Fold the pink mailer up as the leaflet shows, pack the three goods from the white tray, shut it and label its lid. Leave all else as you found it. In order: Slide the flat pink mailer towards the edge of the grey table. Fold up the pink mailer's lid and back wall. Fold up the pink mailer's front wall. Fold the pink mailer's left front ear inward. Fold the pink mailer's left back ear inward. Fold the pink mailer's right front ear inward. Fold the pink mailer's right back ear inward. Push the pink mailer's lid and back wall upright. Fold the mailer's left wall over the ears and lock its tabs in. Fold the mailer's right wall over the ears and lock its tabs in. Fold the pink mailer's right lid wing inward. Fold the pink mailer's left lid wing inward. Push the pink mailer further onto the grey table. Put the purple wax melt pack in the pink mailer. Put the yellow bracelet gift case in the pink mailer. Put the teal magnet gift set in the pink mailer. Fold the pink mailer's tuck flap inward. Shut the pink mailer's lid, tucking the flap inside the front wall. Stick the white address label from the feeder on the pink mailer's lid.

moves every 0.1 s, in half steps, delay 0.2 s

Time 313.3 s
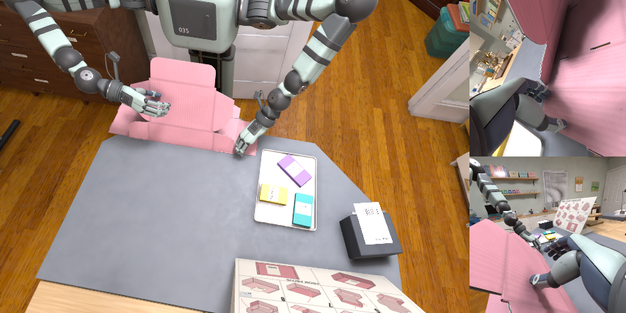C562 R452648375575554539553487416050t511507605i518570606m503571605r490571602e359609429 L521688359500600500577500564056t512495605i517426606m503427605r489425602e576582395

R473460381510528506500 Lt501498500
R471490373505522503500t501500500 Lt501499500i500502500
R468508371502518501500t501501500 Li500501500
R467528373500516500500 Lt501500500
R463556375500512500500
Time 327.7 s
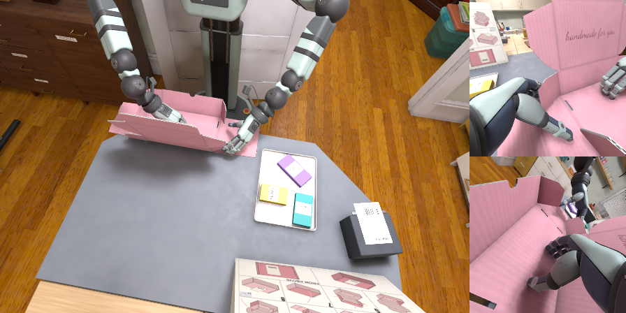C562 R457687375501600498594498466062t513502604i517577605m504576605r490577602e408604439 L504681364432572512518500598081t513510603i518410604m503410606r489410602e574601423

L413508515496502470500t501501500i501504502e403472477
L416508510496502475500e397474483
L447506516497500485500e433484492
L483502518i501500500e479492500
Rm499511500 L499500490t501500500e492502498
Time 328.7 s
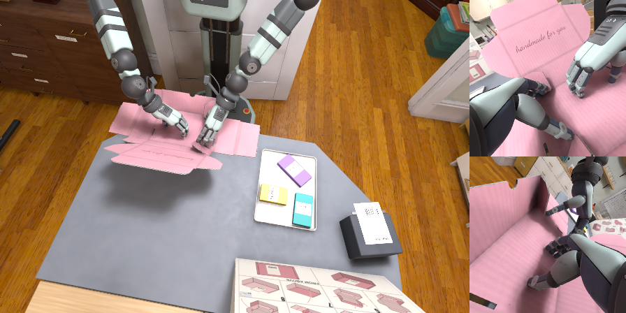C562 R457687375501600499594499467063t512502605i517577605m503579605r490577602e409604438 L486683370455589508518500598081t513510603i518412605m503411606r489410602e553591419

Rt500507500i500495500m500496500 L577490491505500528500t499500500
Rt500507500i500497500 L543494493502500517500
L514498496
Rt500507501
Rt500506501i500500501
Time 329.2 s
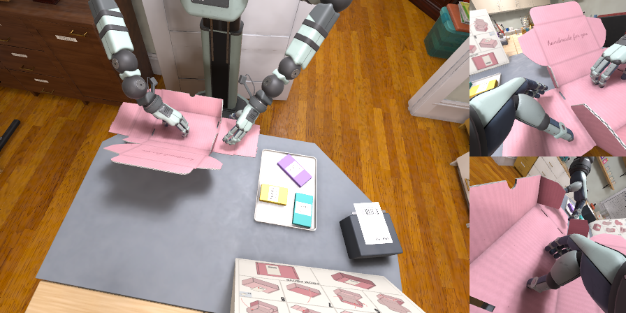C562 R457687375501600498594499467063t512500604i517574605m503578605r490577602e408605438 L507680370439578511518500598081t513511603i517411604m503410606r489410602e576595426

Rt500504501 L500500500
R492522509 L500494500500504500500t500498501i500502501m500502500r500501500
R488492514504504500500t500500501i500504501m500502501r500503500 L499468506492522493500t500495501i500505501m500505499r500505500
R476458518506512497500t500493500i500506500m500508501r500507500 L498440512481542485500t500492501i500508501m500509500r500508500
R443426527507530488500t501487498i501512498m500512500r500511500 L495434518476552482500t500490501i500510501m500511500r500510500
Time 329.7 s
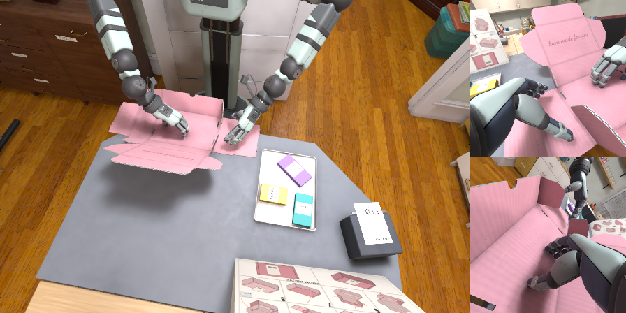C562 R457687375501600499594499467062t512502605i517575606m503577605r490577602e408604438 L507679370438578512519500598081t513510603i517411604m503410606r489410602e577595426

R412420542509546480500t501489498r500508500e399466571 L489440519476554482500t500490500i500510500m500511500r500511500
R403442546511554476500i500508498r500506500e393494582 L477456512475558479500t500493500i500504500m500505500r500504500
R405468545516558477500r500503500e407508583 L463470504473564478500t500496499i500503500m500504500r500504500
R412484544517560475500t500499500i500501500 L447480500472566477500t500502499r500502500
R421490545515560474500 L435488502472566477500t500492501i500510500m500506500
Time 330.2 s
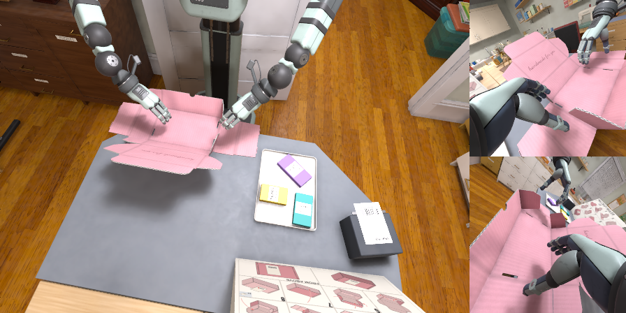C562 R441672384514599505578491439081t513491603i518588604m503589605r489588602e388597454 L505665373460590519563512577060t513497606i517424606m503424605r490424602e573584429

R429492547515560474500 L419496509472568477500t500498500i500502500m500501500
R438494548514560476500 L411506514472564477500t500492500i500502500m500502500
R456498541513556477500 L420526512477554480500t501483498i500506500m500504500
R476500534513554477500 L432548507481546485500t500504499i500498500m500499500
R492508526512546484500 L457576499489526491500t500506500
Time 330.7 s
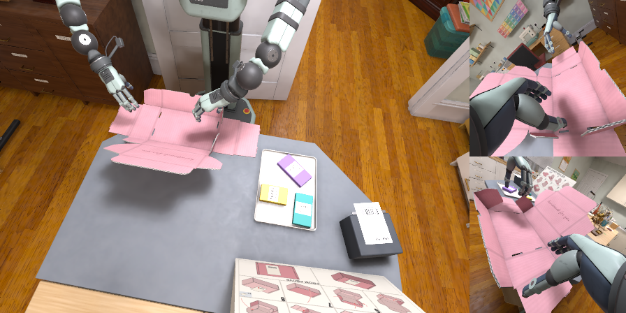C562 R422669394539592504535489407081t513490603i518589604m503589605r489590602e369602479 L489663373489599510596508527052t513493605i517429606m503428605r490425602e549580423

R500514521507538488500 L479592493t499511500
R502520520506534490500 L494582494
R502526520505532491500 L500566500
R502522517504526493500 L501546503
R501516510503516495500 L501532503
